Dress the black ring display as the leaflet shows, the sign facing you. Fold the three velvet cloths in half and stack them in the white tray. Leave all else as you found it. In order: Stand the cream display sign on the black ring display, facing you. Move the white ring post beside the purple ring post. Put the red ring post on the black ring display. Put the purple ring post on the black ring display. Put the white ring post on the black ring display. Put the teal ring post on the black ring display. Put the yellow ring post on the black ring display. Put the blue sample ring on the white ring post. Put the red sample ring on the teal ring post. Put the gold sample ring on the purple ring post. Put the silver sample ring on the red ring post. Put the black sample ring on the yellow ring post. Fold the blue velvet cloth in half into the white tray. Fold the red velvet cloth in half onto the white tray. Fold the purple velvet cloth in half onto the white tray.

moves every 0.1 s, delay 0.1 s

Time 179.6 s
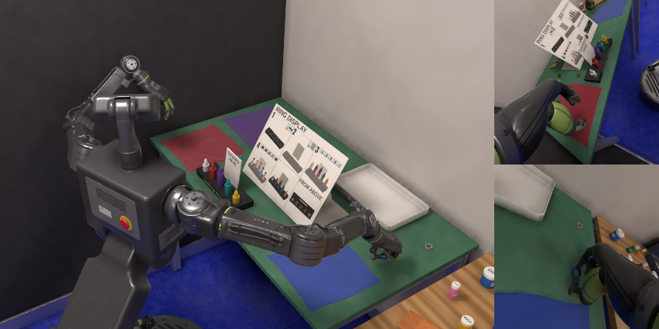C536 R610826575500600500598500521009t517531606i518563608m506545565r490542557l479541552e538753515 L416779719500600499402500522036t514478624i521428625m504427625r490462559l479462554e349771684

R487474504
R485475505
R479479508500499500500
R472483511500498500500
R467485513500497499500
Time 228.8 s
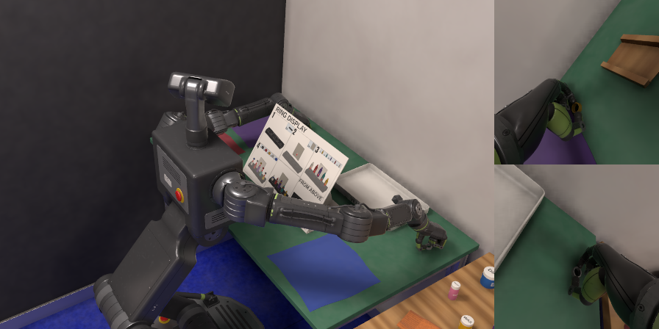C536 R653834593505599489596498529008t517531606i518564607m506545566r490542558l478541553e573759543 L557832765497599513407502464009t518470606i518436607m506456567r490458560l479460554e468788716

R499493500r500500501 L499494500
R499491500 L499491500
R499490500 L499490500r500500501
R499491500m500500501 L499490499
R498491501 L499491499
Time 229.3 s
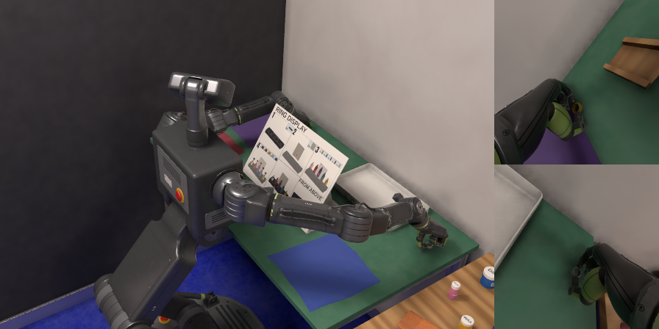C536 R653831593505599489596498529008t517531606i518564608m506544567r490542560l478541554e573758542 L556829766497599513407502464009t518470606i518436607m506456568r490458560l479460554e468787717

R498491500 L499491500
R499492500 L499492500
R499494500 L499495500
L499497500
hold
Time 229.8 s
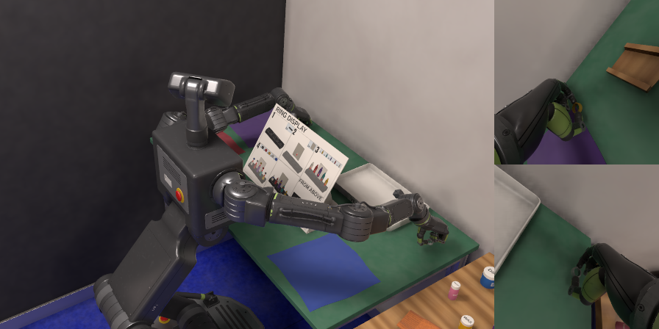C536 R653828593505599489596498529008t517531606i518564608m506544568r490542560l478541554e573757542 L557826766497599513407502464009t518470606i518436607m506456568r490458561l479460554e468786718

hold
L499499499
R499498499 L499498499
R498493499 L497494501
R496487500 L494488503
R491481500 L489481504
R486477500500499500500 L484478504500501500500
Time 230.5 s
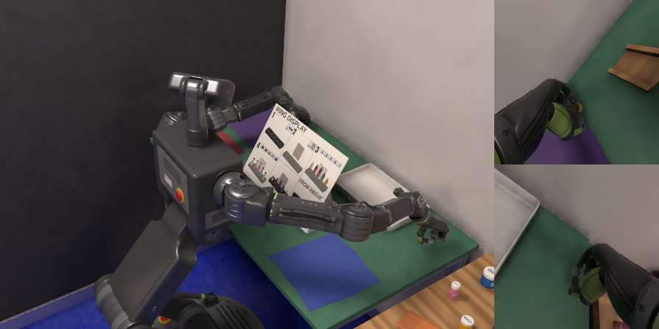C536 R652825593505599489596498529008t517531606i518564608m506544568r490542560l478541554e573755541 L556823766497599513407502464009t518470606i518436607m506456568r490458561l479460554e467786718

R479477500 L477477502500503500500
R472479500500498500500e494487482 L471479500500505500500
R467481500500498500500 L467480499500506500500
R466481500500498500500 L466481498499506500500e468494510
R466482500500498500500i500497499 L466481498499506500500t499498499i500503499
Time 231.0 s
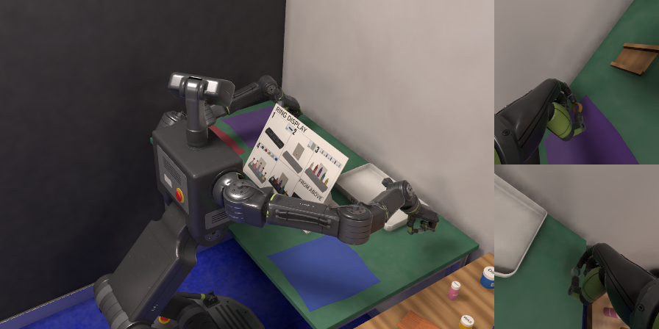C536 R641815593506599489595498532008t517531606i518564608m506544568r490542560l478541554e569749531 L543812767498599514405502470009t518470606i518436607m506456568r490458561l479460554e455784723

R467482500500498500500m500500499 L466481498499507500500t499497499r500500499
R467483500500498500500t501503498i501496498r500500499 L466481497499507500500i501504499m500499499l500500499
R467482500500498500500t501504498m500501498r500500498l501500499 L467481494499506500500m500499498r500500498
R466482500500497500500m500501498 L468483488500506500500t501496499l500499498
R466482500t500504499r500501498l500501498 L469485483500506500500m500500498r500499498
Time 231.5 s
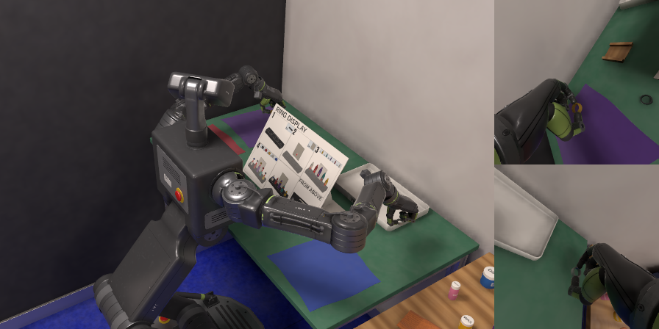C536 R623805594507599489594497535008t518531606i518564607m506544567r490542559l478540554e565747521 L525802765500599514402503482009t516470606i518437607m506456567r490458559l479460554e437780727

R466483499500498501500m500500499 L470485479499507500500i500504498
R467482500500498501500 L471485478499507500500
R467482500500498500500 L471486477499506499500
R468483500500498500500 L472487478499506499500
R473486500500498500500 L477489482499505499500
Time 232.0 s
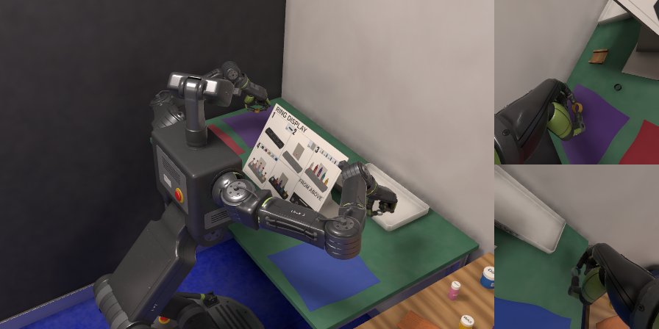C536 R605796594508599490592496539008t517531606i518564607m506544565r490542557l478541552e560745514 L510795755502599515400503494009t517470607i518437607m506456565r490457558l478459552e418775726

R481490500 L484491487499504500500
R490495499500499501500t500503499i500497499 L492495493i500503499
Rt500502499i500498499r500500501l501499501 Lt500497499i500502500m500500501r500501501l500500501
Rm500500501r500499502l501499502 L500499499500500500500m500500502l500501501
Rm500500502 Lr500501502l501501502
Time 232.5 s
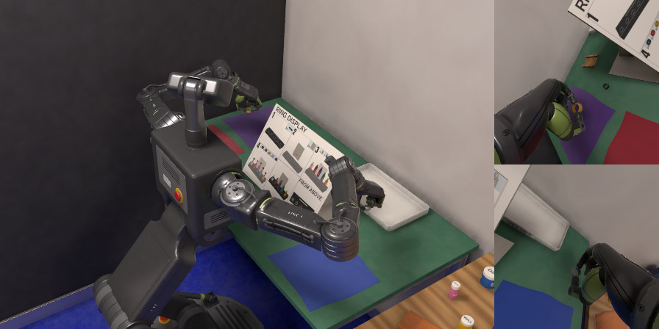C536 R596792594508599490591496541008t517531606i518564607m506544565r490542558l478541552e559745512 L502792749503599514400503500009t517470607i518437608m506456565r490458558l478459552e409768725

Rr500499502 L499499499m500500502
B499500500
B493501503
B481502508
B466504514
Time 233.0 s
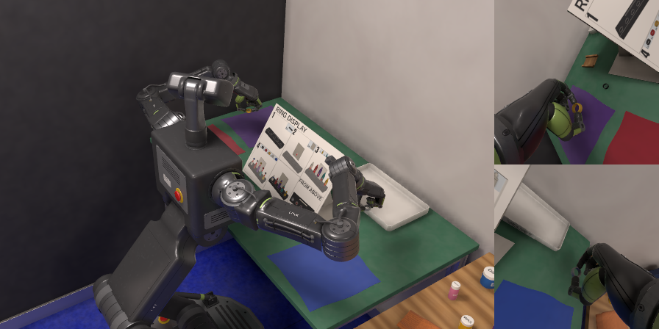C536 R596792594508599490591497541008t517531606i518564607m506544567r490541560l479540554e558745512 L502792749503599514400503500009t517470607i518436608m506456567r490459560l479460554e407768724

B454505519
B445505523
B441505525
B439506525
B442506524
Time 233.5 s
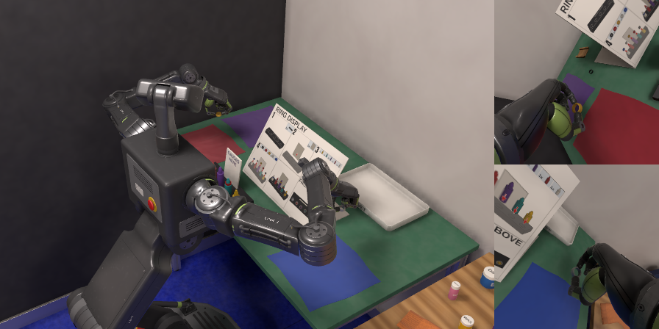C536 R573791592509599491588496548008t517531606i518564607m506544567r490541560l479540554e542745508 L468791740502599514400504492009t517470607i518436608m506456567r490459560l479460554e376767709

B448505521
B457504518
R502500500 B470503513
B484502507
hold
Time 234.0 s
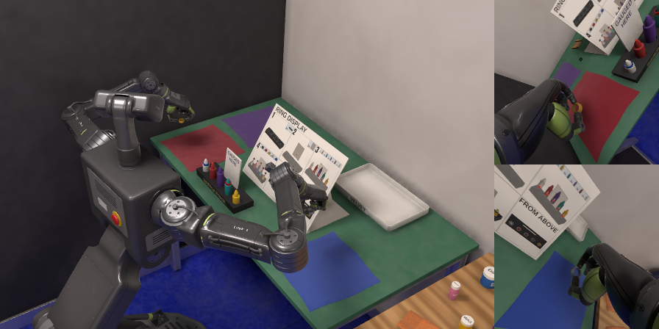C536 R550791589510599492584496554008t517531606i518564607m506544567r490541560l479540554e526745503 L434791728502599514401504485009t517470607i518436608m506456567r490459560l479460554e346768691

hold
hold
hold
hold
hold
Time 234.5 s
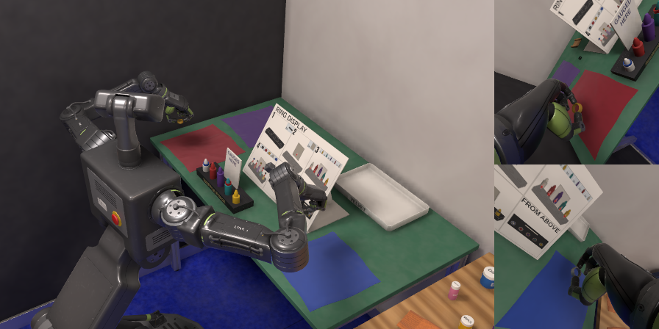C536 R551792590509599492584497554008t517531606i518564607m506544567r490541560l479540554e526745503 L435792728501599514401503485009t517470607i518436608m506456567r490459560l479460554e345768690

hold
hold
R494500505
R486500510
R477500517
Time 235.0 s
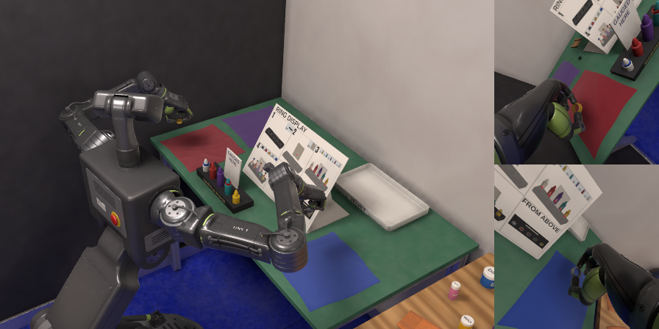C536 R550792590509599492584497554008t517531606i518564607m506544567r490541560l479540554e526744503 L434792728501599514401503485009t517470607i518436608m506456567r490459560l479460554e345768690

R471500522
R468500525500499499500
R468500525
R469500525e509490538
R469500524e506487541
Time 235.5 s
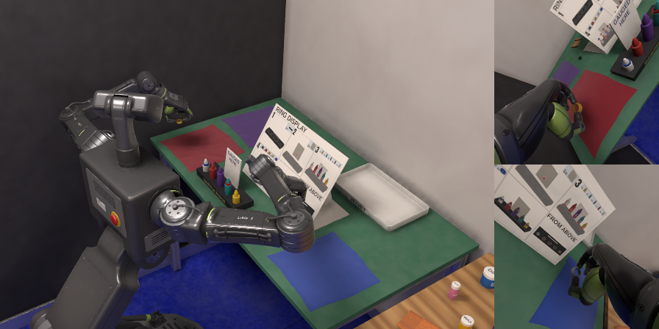C536 R535792602511599492583496555008t517531606i518564607m506544567r490541560l479540554e531741518 L434792728501599514401503485009t517470607i518436608m506456567r490459560l479460554e345768690

R469500524e504490543
R469501524500499500500t500503499m500499501
R469501524i501497499
R468500524m500500499r500501499
R469500524500500499500t500502499m500500499 Lt501498499i500503498
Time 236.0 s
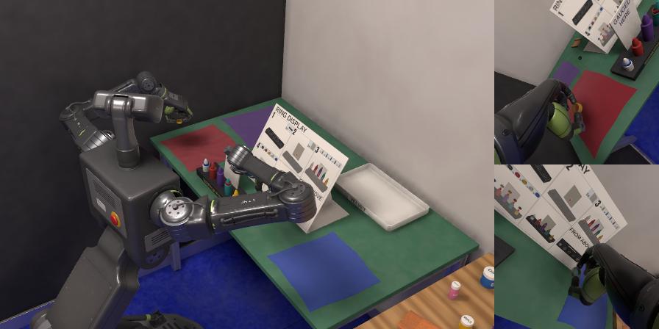C536 R519793616511599492583496556008t517531606i518564607m506544568r490541560l479540554e533736541 L434792728501599514401503485009t517470607i518436608m506456567r490459560l479460554e345768690

R469500524500499499500i500498499
R470501524500498500500m500500501r499500501
R470502524500497500500l500500501
R471502525500497500500
R471501526501496500500
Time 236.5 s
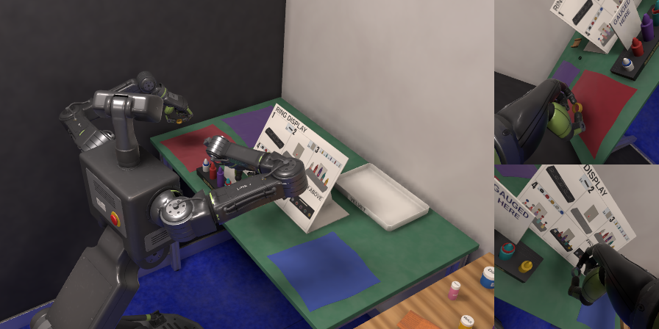C536 R502794630512599491582495558008t517531606i518564607m506544568r490542560l479540554e529735565 L434792728501599514401503485009t517470607i518437607m506456567r490459560l479460554e345768690

R471501526501496500500
R471502525501496499500
R471502525501496499500
R471501526501497500500
R472501527501496500500
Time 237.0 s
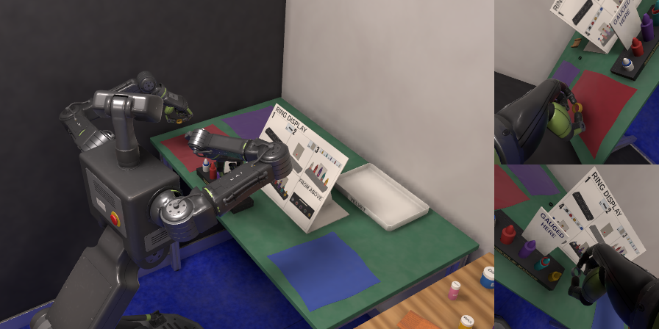C536 R487795645514599493577494563008t517531606i518564607m506544568r490542561l478540555e519735584 L434792728501599514401503485009t517470607i518437607m506456567r490459560l479460554e345768690

R474502528501496500500
R477501530500495500500e479514526
R478501531500495500500e478516525
R480502532501495499500e477510522
R482503531501495499500e478508519
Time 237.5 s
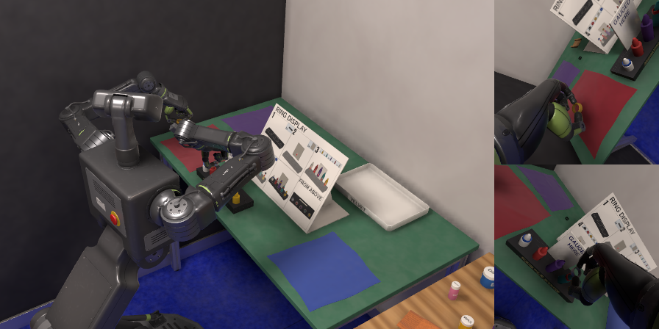C536 R473796661515599494572494569008t517531606i518564607m506544568r490542561l478540555e507739599 L434792728501599514401503485009t517470607i518437607m506456567r490459560l479460554e345768690

R488505529501496500500t500503499i500497499e482516516
R495509526501497500500r500500499l501500499e487521512
R501512521m500500499e489517509
R504513515t501504499i501496499m500500498r500500498l500500498e493517506
R504513509e496520504
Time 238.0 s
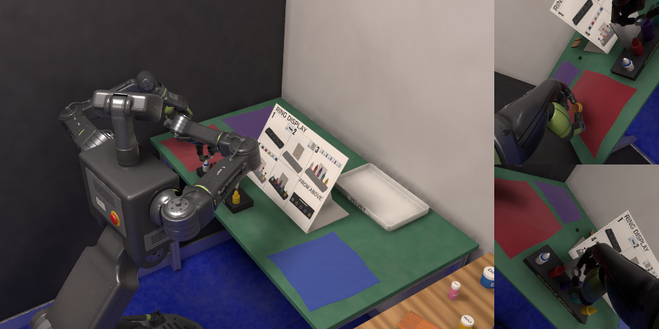C536 R468801677516599495568493573008t517531606i518564607m506544568r490542560l479540554e499747606 L434792728501599514401503485009t517470607i518437607m506456567r490459560l479460554e345768690

R503512504t500503499i500497499e497517503
R503511501t500502499i500498499l501500500
R502506500m500500501r500500501l501500501
R501502499m500500502
Rr500500501l500500501
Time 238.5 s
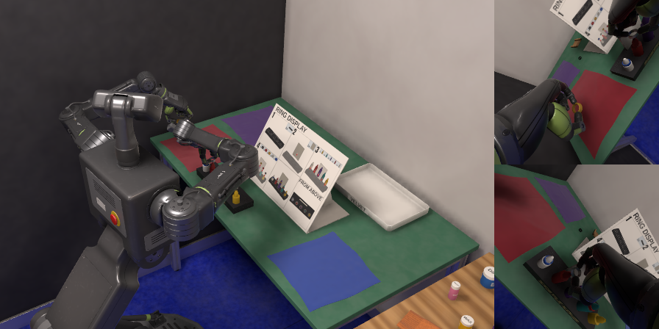C536 R470807680516599495568493573008t517531606i518564607m506544566r490542559l479540553e498754607 L434792728501599514401503485009t517470607i518437607m506456567r490459560l479460554e345768690

hold
hold
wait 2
R501498498
hold
hold
